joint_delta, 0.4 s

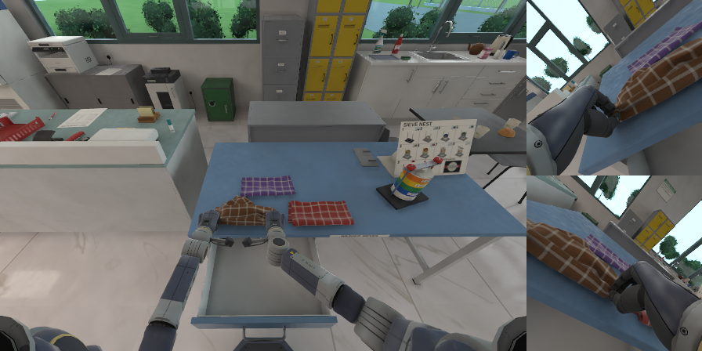R joints 16 23 -69 63 -44 -43 85, 573 -29 828, 42 0 -91, 91 0 42, 0, tips 15 49 120, 16 61 126, 3 57 125, -13 52 122, -28 54 110. L joints 42 7 -47 72 -7 -15 13, 574 201 828, 42 0 -91, -91 0 -42, 0, tips 20 -50 119, 18 -62 126, 5 -57 125, -12 -53 122, -27 -55 109. Torso joints 697. Base. Head 0 44. Camera 115 1 1562, 72 0 -70, 0 -100 0

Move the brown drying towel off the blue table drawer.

R501500500503502499496500t504524486i504475490m502489495r500500500l500500500 L500500500500500499500500t499478487i502525490m500509496r500500500l500500500 B500500500
